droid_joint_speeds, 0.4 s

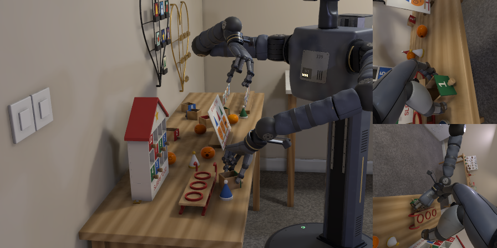R joints 90 55 -65 131 94 -67 -19, 418 -99 312, 42 0 -91, 0 100 0, 73, tips 15 3 125, 24 90 126, 6 91 126, -10 41 66, -21 39 59. L joints 81 34 -105 85 116 -33 -84, 577 54 39, 40 -12 -91, 29 96 0, 58, tips 15 -10 124, 23 -82 125, 6 -83 125, -10 -40 66, -22 -39 60. Torso joints 642. Base. Camera 1548 1163 667, -55 -78 -29, -81 59 -4

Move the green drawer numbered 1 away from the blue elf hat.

[0.00, 0.00, 0.00, 0.00, 0.00, 0.00, 0.00, 0.24, 0.000, 0.000, 0.000, 0.000, 0.000, 0.000, 0.000, 0.000, 0.000, 0.000, 0.000, 0.000, 0.000, 0.000, 0.000, -0.03, -0.01, 0.01, -0.02, 0.00, 0.01, -0.02, 0.54, 0.000, -0.014, 0.000, 0.000, 0.016, 0.000, 0.000, 0.017, 0.000, 0.000, 0.000, 0.000, 0.000, 0.000, 0.000, 0.000, 0.000, 0.000, 0.000]
